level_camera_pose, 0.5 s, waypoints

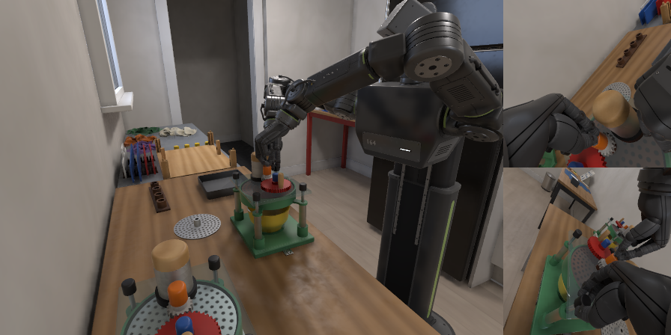R 65 305 851, -1 100 0, -18 0 -98, 10, tips 13 28 104, 20 51 105, 4 51 105, -8 33 49, -18 33 44. L 32 255 749, 0 100 0, 99 0 16, 0, tips 12 -34 105, 20 -40 105, 5 -40 104, -9 -36 47, -18 -35 43. Base. Camera 480, -2 34 94, 100 5 0
R516576463499600500482500402010t500500500i500500500m500500500r500500500l500500500 L508564437500600500599500516000t500500500i500500500m500500500r500500500l500500500 B500500500

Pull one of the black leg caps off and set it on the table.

R516570463500600500481500402000t503524489i497486494m500487494r500501499l500501498 L508567437500600500599500516000t501489496i499504498m500503499
